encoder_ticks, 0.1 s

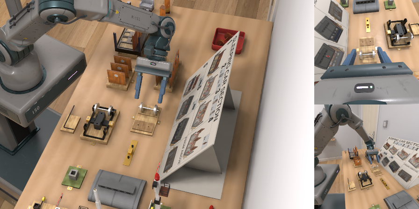R joints 4 39 47 105 -69 88 -37, 543 98 72, 23 -69 -68, -95 -32 0, 65. Torso joints 384. Camera 1103 -671 1190, -36 52 -77, 83 55 -1
2097,2493,2587,3237,1259,3047,1629,65,384

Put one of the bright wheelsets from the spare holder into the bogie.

2102,2503,2584,3244,1248,3041,1638,65,384
